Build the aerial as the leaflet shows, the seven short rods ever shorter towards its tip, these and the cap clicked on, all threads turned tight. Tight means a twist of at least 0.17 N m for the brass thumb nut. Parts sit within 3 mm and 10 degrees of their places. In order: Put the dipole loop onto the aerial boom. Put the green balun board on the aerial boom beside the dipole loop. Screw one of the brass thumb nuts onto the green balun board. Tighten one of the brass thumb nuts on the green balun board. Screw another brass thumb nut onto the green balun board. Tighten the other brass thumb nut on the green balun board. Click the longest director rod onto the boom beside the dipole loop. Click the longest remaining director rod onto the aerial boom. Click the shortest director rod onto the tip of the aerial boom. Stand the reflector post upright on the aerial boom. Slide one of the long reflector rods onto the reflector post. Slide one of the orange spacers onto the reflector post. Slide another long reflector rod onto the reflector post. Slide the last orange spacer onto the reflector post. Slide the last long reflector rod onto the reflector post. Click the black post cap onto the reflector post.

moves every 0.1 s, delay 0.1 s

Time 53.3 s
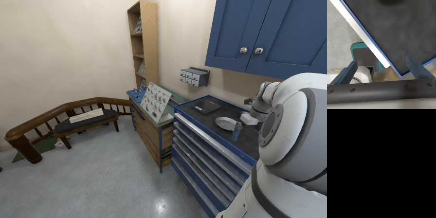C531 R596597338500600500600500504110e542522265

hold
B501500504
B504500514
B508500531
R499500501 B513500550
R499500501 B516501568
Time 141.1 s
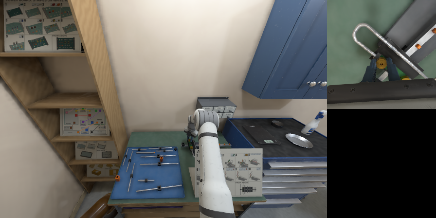C531 R557688423500600500558500419022e548578347

R500501500500563501500
R500501500500563501500
R500500500500563500500
R500500500500563500500
R500500500500563500500
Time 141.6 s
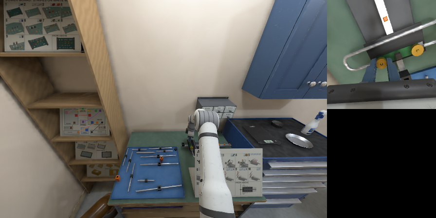C531 R557688423500600500464500407022e548578347

R500500500500563501500
R500500500500563501500
R500500500500559500500
R500500500500539500500
hold
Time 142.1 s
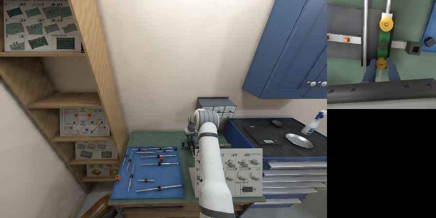C531 R557688423500600500401500488022e548577347

hold
hold
R500500500500500500510
hold
hold
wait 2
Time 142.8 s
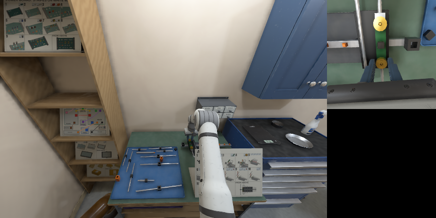C531 R557688423500600500400500491032e548578347

hold
R500500500500487500500
R500500500500465500500
R500499499500447500500
R500499499500440500500
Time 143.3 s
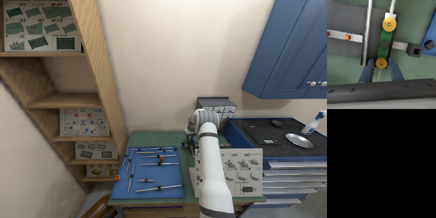C531 R557688423500600500412500452032e548578347

R500499500500438500500
R500500500500438500500
R500500500500439500500
R500500499500439500500
R500499500500439500500
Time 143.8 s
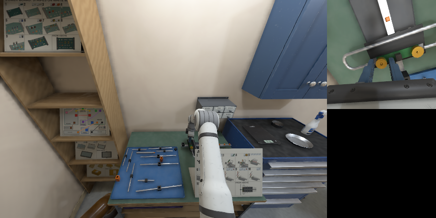C531 R557688423500600500501500400032e548578347

R500500500500439500500
R500500500500439500500
R500500499500439500500
R500499500500438500500
R500499500501438500500
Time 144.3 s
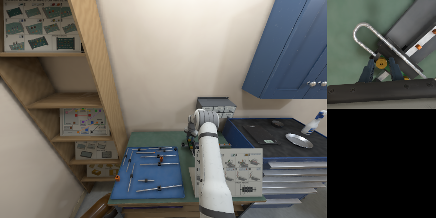C531 R557688423500600500582500443032e548578347

R500500500501439500500
R500500499500439500500
R500500500500439500500
R500500500500439500500
R500500500500439500500
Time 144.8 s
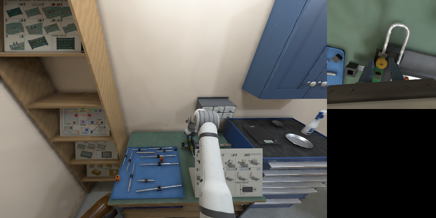C531 R557688423499600500589500545032e549578347

R500499500500438499500
R500500500501438500500
R500500499501439500500
R501500499500452500500
R500499500500474500500
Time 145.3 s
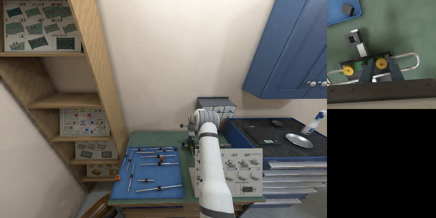C531 R557688423500600500497500600032e548578347

hold
hold
hold
R500500500500500500488
hold
hold
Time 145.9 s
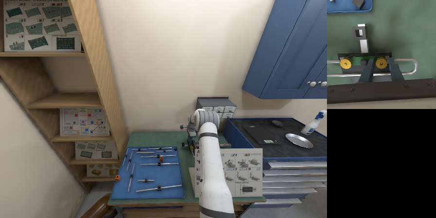C531 R557688423500600500490500600030e549578347

hold
R500500500500513500496
R500500500500536500500
R500500500500554500500
R500500500500561500500
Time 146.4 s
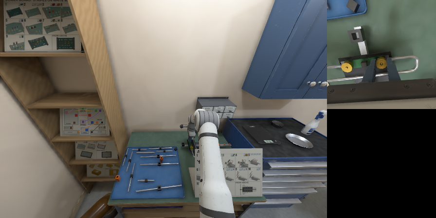C531 R557688423500600500512500599023e549578347

R500500500500561500500
R500500500499561500500
R500500500499562500500
R500500500500562500500
R500500500500562500500
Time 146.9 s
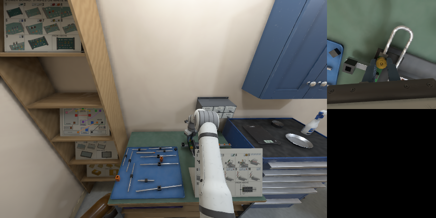C531 R557688423500600500593500538023e548578347

R500500500500561500500
R500500500500561500500
R500500500500561501500
R500500500500562501500
R500500500500562500500
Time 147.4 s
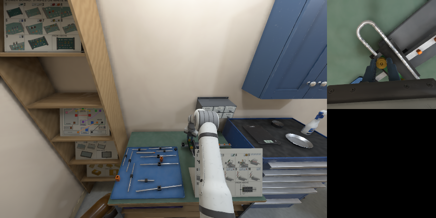C531 R557688423500600500578500437023e548578347

R500500500500562500500
R500500500500561500500
R500500500500561500500
R500500500500561500500
R500500500500562500500
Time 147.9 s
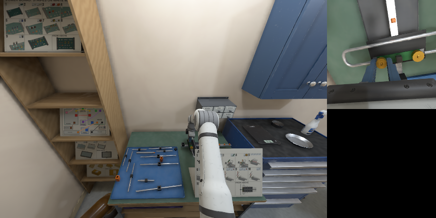C531 R557688423500600500471500404023e548578347

R500500500500562500500
R500500500500562501500
R500500500500561501500
R500500500500549500500
R500500500500526500500
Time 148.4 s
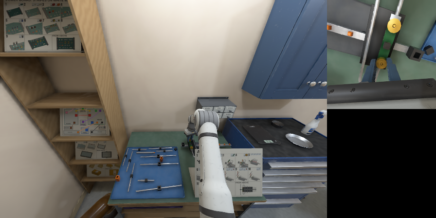C531 R557688423500600500402500479023e548578347

hold
hold
R500500500500500500510
hold
hold
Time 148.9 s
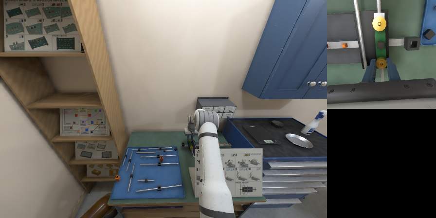C531 R557689423500600500400500492026e548578347

hold
R500500499500496500500
R500500499500476500500
R500499500500454500500
R500499500500442500500
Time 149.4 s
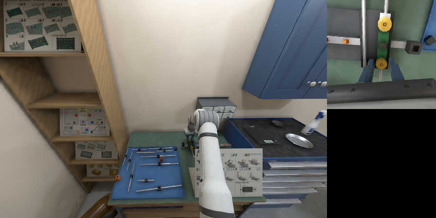C531 R557689423500600500408500462033e548578347

R500499500500439500500
R500500500500439500500
R500500500500439500500
R500500499500439500500
R500500499500438500500
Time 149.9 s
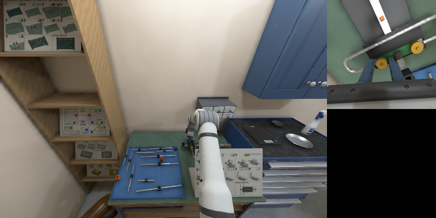C531 R557689423500600500488500401033e548578347

R500499500500438500500
R500499500500439500500
R500500500500439500500
R500500500500439500500
R500500500500439500500
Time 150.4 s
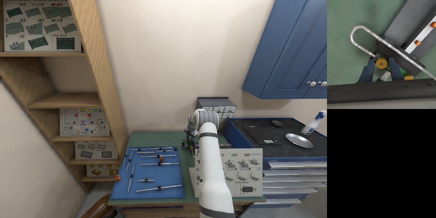C531 R557689423500600500575500434033e548578347

R500500500500439500500
R500500499500439500500
R500499499500438500500
R500499500500438500500
R500499500501439500500
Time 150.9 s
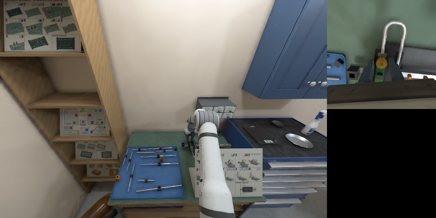C531 R557688423500600500590500545033e548578347

R500500500500439500500
R500500500500439500500
R500500500500439500500
R500500499500443500500
R501500499500462500500
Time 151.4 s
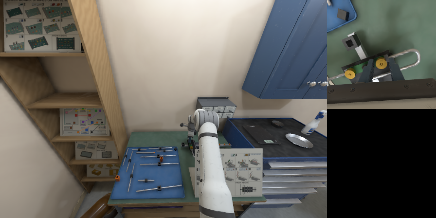C531 R557689423500600500506500600033e548578347

R500500500
hold
hold
hold
R500499500501500500487
hold
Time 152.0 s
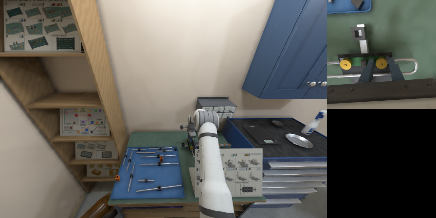C531 R557689423500600500492500600033e548578347

R500499500500500500500
hold
hold
hold
R500500500500513500496
R500500500500535500500
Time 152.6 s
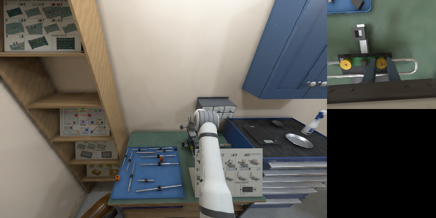C531 R557688423500600500492500600023e548578347

R500500500500553500500
R500500500500560500500
R500500500500561500500
R500500500500561500500
R500500500500561500500
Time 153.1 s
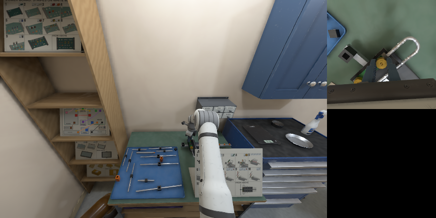C531 R557688423500600500576500565023e548578347

R500500500500561501500
R500500499500561501500
R500500499500562501500
R500500499499562501500
R500500499499561501500
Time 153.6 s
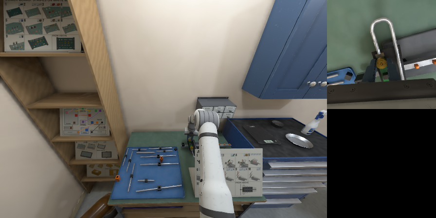C531 R557689423500600501593500464023e548578347

R500500500500561500500
R500500500500561500500
R500500500500561500500
R500500500500561500500
R500500500500561500500
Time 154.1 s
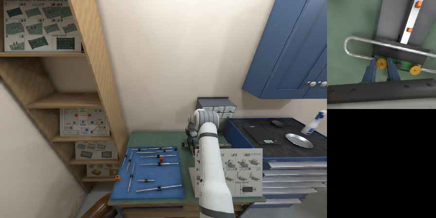C531 R557689423500600500524500403023e548578347

R500500500500561501500
R500500500500561501500
R500500500500562500500
R500500500500562500500
R500500500500561500500
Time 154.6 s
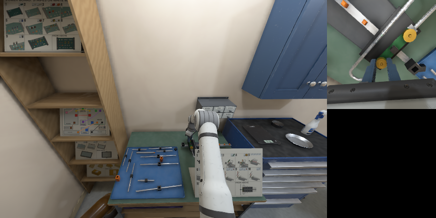C531 R557689423500600500419500441023e548578347

R500500500500548500500
R500500500500526500500
hold
hold
hold
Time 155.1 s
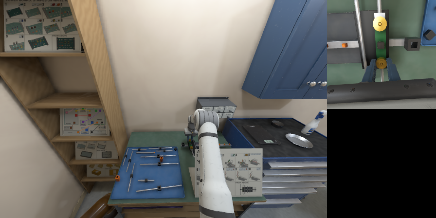C531 R557689423500600500400500491023e548578347

R500500500500500500510
hold
hold
hold
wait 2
R500500500500487500500
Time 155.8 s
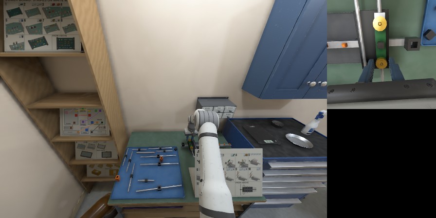C531 R557689423500600500400500491033e548578347

R500500500500464500500
R500500499500446500500
R500499499500440500500
R500499500500439500500
R500499500500439500500
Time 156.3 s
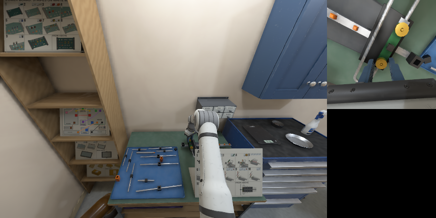C531 R557689423500600500432500427033e548578347

R500500500500439500500
R500500500500439500500
R500500500500438500500
R500500500500438500500
R500500499500439500500
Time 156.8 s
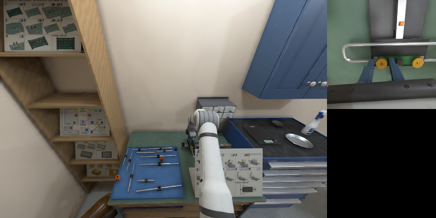C531 R557689423500600500532500405033e548578347

R500499499500439500500
R500499500500439500500
R500499500500439500500
R500500500500439500500
R500500499500439500500
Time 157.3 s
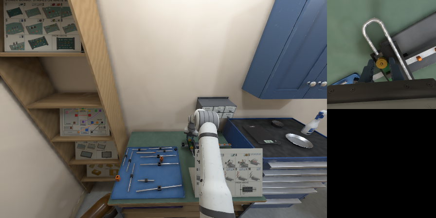C531 R557689423500600500596500472033e548578347

R500500500501438500500
R500500500501438500500
R500500500500439500500
R500500500500439500500
R500500500500439500500
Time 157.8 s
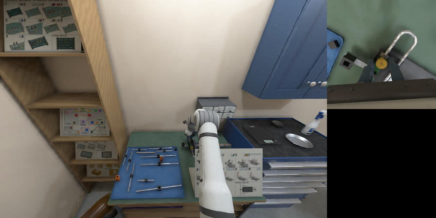C531 R557689423500600500563500578033e549578347

R500499499501439500500
R500499499501451500500
R500499500500474500500
hold
R500500500
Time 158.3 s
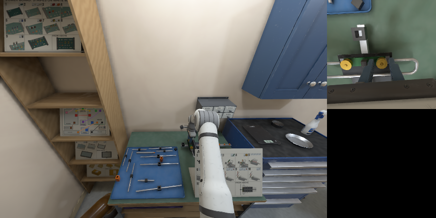C531 R557689423499600500491500600033e549578347

hold
hold
hold
R500500500500500500487
hold
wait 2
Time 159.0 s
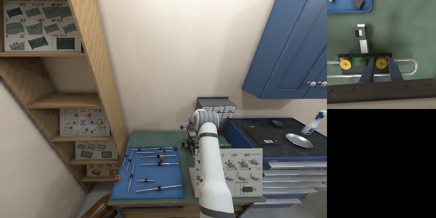C531 R557689423500600500491500600023e549578347

hold
hold
R500500500500513500496
R500500500500535500500
R500500500500553500500
R500500500500560500500
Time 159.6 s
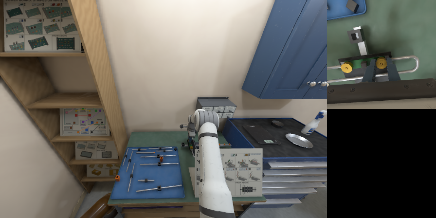C531 R557689423500600500512500599023e549578347

R500500500500562500500
R500500500500562500500
R500500500499561500500
R500500500499561500500
R500500499500561500500
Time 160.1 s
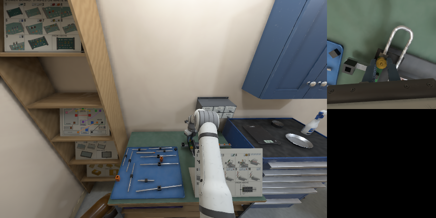C531 R557689423500600500596500528023e549578347

R500500500500562500500
R500500499500562500500
R500500500500561501500
R500500500500561501500
R500500500500561501500
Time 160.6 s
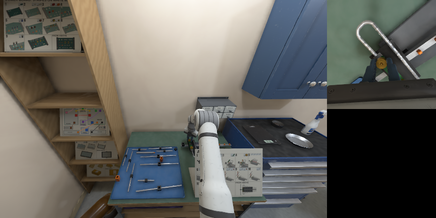C531 R557689423500600500571500429023e549578347

R500500500500562500500
R500500500500562500500
R500500500500561500500
R500500500500561500500
R500500500500561500500
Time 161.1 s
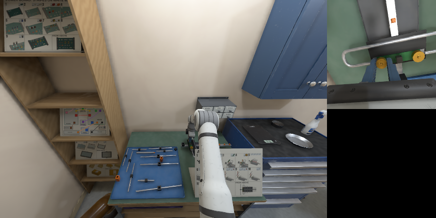C531 R557689423500600500482500402023e548578347

R500500500500561501500
R500500500500561501500
R500500500500562500500
R500500500499549500500
R500500500500526500500
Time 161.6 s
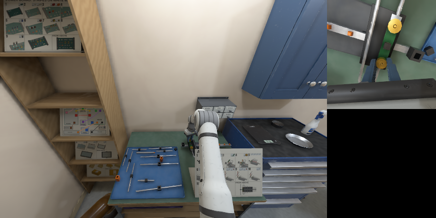C531 R557689423500600500402500479023e548578347

hold
hold
R500500500500500500500
R500500500500500500510
hold
hold
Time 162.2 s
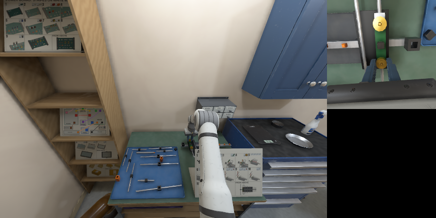C531 R557689423500600500400500491023e548578347

hold
R500500499500496500500
R500500499500476500500
R500500500500454500500
R500499500500442500500
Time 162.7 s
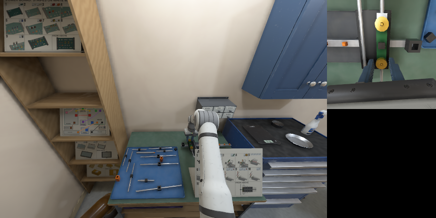C531 R557689423500600500404500471033e548578347

R500499500500439500500
R500499500500439500500
R500500500500439500500
R500500500500439500500
R500500500500438500500
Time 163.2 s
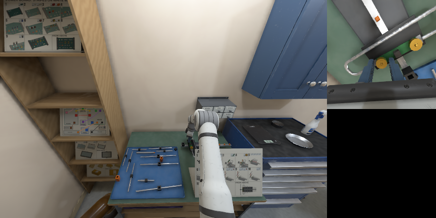C531 R557689423500600500479500402033e548578347

R500499500500438500500
R500500499500439500500
R500500499500439500500
R500500500500439500500
R500499500500439500500
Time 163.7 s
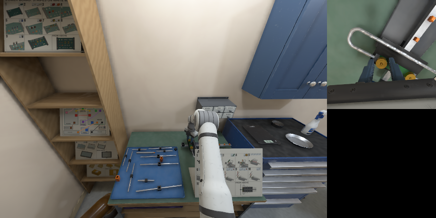C531 R557689423500600500576500435033e548578347

R500500500500439500500
R500500500500439500500
R500500500500439500500
R500499499500439500500
R500499499500438500500
